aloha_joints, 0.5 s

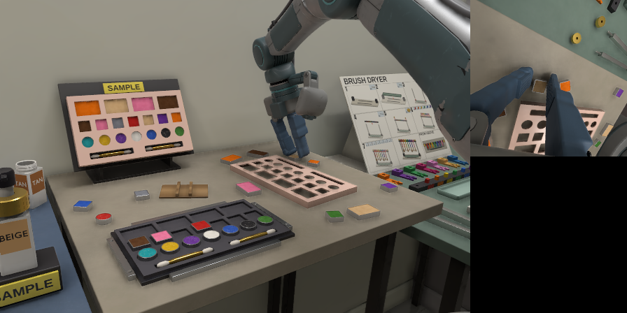R joints 43 55 58 -18 77 -110, 476 -520 22, -31 -11 -94, -91 32 27, 29. Torso joints 121. Base. Camera 132 315 291, 51 -80 -31, -84 -55 2
[0.755, 0.957, 1.012, -0.308, 1.342, -1.914, 0.32, 0.121, 0.000, 0.000, 0.000]

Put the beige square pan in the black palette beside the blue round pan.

[0.755, 0.959, 1.015, -0.308, 1.339, -1.913, 0.20, 0.121, 0.000, 0.000, 0.000]
